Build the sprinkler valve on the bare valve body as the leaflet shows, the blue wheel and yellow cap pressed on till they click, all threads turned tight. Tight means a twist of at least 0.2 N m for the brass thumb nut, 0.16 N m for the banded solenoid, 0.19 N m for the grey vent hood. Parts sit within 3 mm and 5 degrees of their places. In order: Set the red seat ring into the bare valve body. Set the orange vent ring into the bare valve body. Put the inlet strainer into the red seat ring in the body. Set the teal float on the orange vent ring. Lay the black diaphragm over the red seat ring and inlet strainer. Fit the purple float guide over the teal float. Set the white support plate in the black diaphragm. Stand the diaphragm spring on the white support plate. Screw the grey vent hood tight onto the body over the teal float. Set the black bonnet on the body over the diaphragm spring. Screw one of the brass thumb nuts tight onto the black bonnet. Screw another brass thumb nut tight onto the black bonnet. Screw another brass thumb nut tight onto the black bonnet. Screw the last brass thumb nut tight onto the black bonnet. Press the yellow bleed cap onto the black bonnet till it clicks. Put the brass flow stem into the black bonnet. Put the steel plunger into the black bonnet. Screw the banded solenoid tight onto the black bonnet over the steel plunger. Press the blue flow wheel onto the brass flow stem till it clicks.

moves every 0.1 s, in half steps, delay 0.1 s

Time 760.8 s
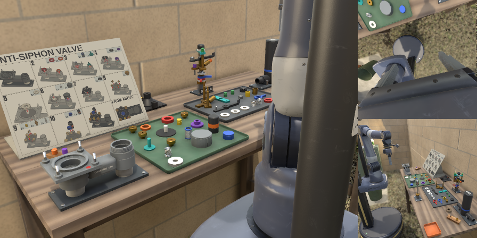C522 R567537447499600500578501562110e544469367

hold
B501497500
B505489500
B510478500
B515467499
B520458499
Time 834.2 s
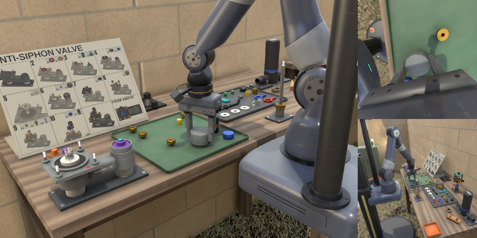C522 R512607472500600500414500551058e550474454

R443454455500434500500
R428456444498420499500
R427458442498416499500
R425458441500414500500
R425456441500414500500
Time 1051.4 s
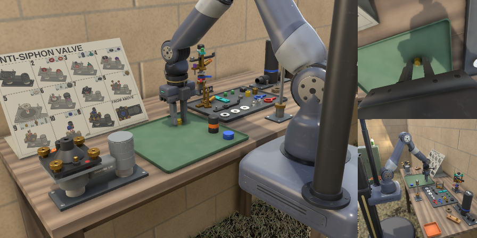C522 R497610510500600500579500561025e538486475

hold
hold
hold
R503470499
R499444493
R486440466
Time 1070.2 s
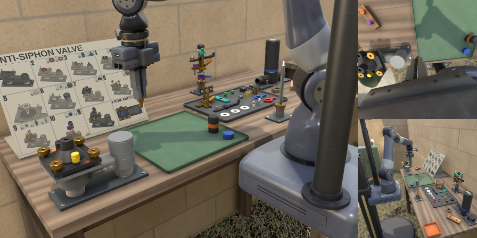C522 R473569453501600500567499574006e548474444

R424484421
R426484422
R428486423499500502500
R427486425
R433490431
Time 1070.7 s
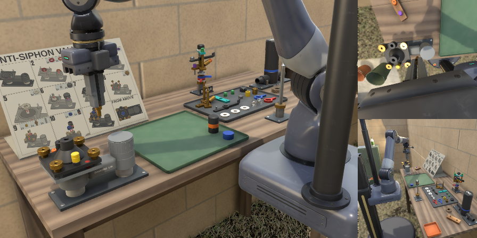C522 R450565429501600500567499574006e531483436

R446498441
R466514462
R483524482
R495518496
R501504498
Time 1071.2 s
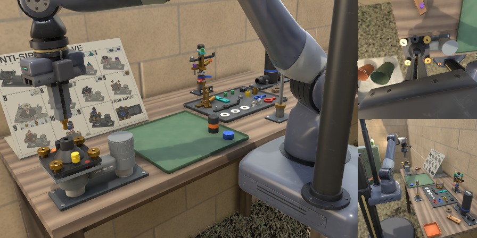C522 R437566416501600500567499574006e519492430

hold
R502498501
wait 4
R504498502
R505498504
hold
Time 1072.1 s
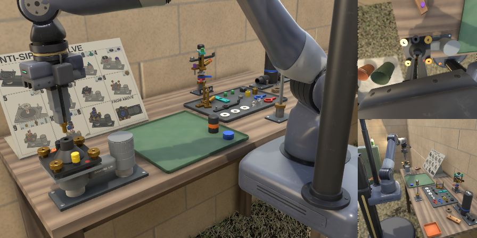C522 R437568416500600500567500574006e519492430

hold
hold
R502512501
R502524501
R502526501
R502520501
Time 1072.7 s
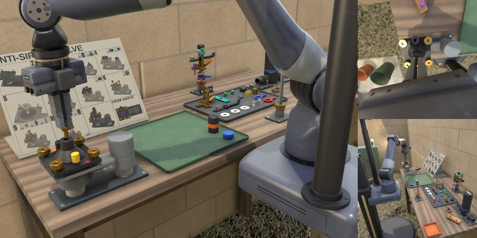C522 R437571416501600500567500574006e519493430

R503520499
R502520501
R502510501
hold
hold
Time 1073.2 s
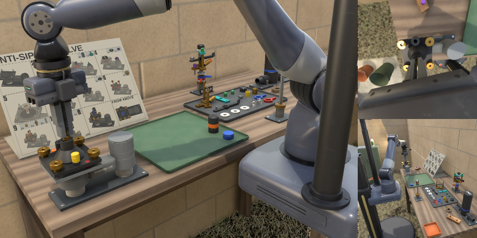C522 R437576416500600500567500574006e518494430

R502498501500500500510
R502498501500500500507
hold
hold
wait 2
R504472502
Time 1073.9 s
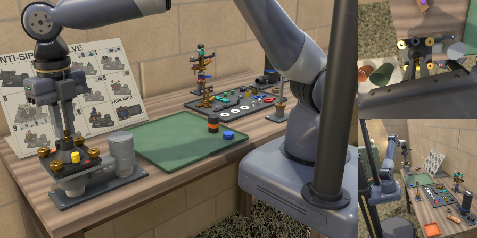C522 R437576416501600500567500574013e517494430

R506444502
R511434509
R522440520
R545466544
R568496567500500500508
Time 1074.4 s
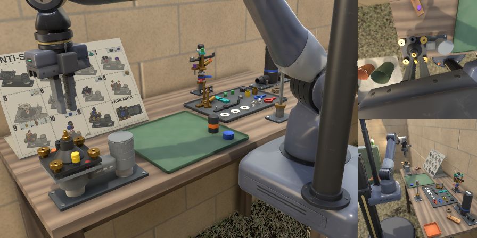C522 R439563418500600500567500574013e522489431

R578510578
R578512578
R577512575
R579512576
R578512578
